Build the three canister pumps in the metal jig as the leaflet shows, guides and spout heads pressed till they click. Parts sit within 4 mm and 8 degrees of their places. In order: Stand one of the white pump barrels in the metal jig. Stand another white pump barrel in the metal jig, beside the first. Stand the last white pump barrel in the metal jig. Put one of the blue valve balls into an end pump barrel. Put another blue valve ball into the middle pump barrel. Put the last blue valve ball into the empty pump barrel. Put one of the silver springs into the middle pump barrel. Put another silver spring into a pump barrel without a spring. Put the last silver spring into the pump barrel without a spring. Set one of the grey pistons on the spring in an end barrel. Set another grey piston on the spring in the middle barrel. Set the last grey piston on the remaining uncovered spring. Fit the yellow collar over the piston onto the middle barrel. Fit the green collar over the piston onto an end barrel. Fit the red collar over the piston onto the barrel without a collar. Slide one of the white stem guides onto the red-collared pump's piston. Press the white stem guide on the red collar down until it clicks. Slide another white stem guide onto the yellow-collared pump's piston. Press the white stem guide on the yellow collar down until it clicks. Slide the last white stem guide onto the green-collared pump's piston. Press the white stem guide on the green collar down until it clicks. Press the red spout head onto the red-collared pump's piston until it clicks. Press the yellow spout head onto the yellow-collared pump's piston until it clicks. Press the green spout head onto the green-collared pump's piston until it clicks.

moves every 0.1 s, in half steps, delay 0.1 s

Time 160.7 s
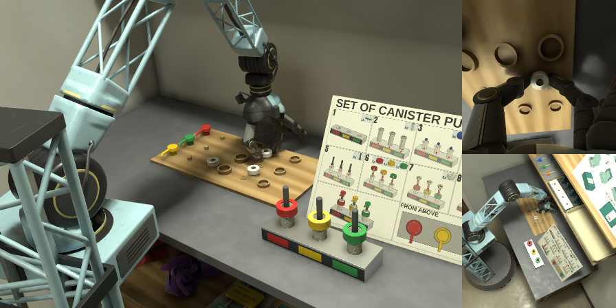C528 R507685598500600501578500562032t500473676i530624657m500528678r470625657e469533528

Rt500514494i500493506m500478492r500493506
R500494500t500514495i500492506m500480493r500493506
R499482497t500515495i500492506m500479493r500492506
R497468479i500492506r500492506
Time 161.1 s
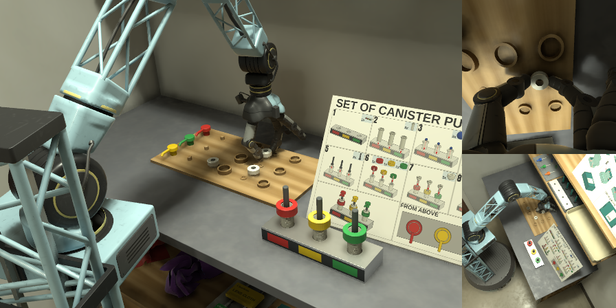C528 R507684598500600500578500562027t500474675i530616664m500525677r470618663e469532528

R496456452500496500500i500492505r500492506
R492450425500494500500i500492505m500478492r500492505
R491450408500494500500i500492505e480444425
R490454398499494502500i500492505r500497502
